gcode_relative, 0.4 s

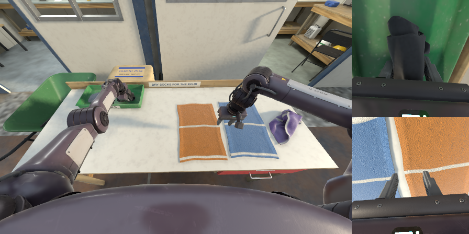R 462 -255 961, 9 0 -100, 4 100 1, 50. L 767 358 850, 44 3 -90, 90 6 44, 50. Base. Head 0 54. Camera 130 0 1483, 58 0 -82, 0 -100 0

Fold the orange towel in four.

T2 G91 G1 X3.5 Y-0.6 Z6.6 A0.0 B0.2 C0.0 S79.5
